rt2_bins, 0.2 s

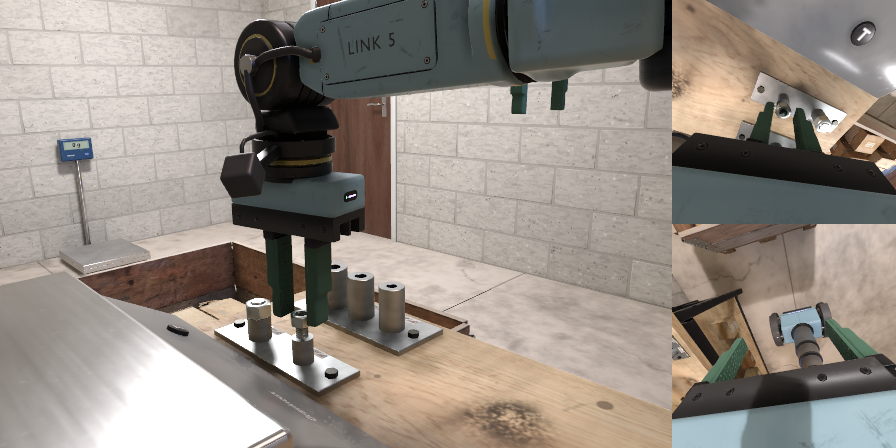R 417 67 215, 0 0 -100, 0 -100 0, 110. L 346 610 60, 1 0 -100, 97 22 1, 28. Camera -22 892 251, 72 -65 -24, -67 -74 -3

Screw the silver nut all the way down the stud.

0 128 128 128 128 128 128 0 128 128 128 127 128 220 189
